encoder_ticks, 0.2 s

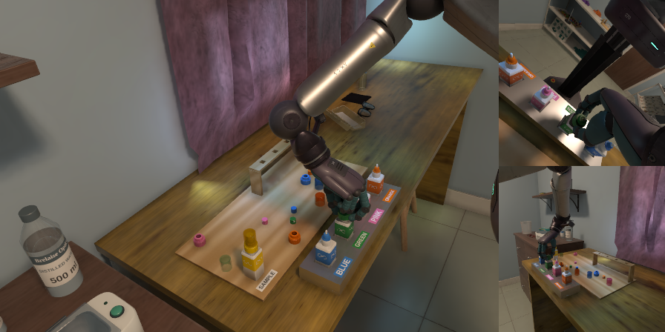R joints 30 77 58 96 129 -85 41, 401 49 101, 0 -1 -100, -99 -14 0, 20, tips 14 29 124, 24 63 125, 7 64 125, -10 43 56, -22 41 51. Torso joints 762. Base. Camera 157 647 635, 54 -65 -54, -81 -59 -9
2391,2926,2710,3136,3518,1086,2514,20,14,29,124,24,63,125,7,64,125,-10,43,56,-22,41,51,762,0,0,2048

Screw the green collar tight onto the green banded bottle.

2496,2924,2711,3156,3625,1228,2720,6,17,43,120,23,57,123,6,56,122,-11,43,56,-22,41,51,762,0,0,2048
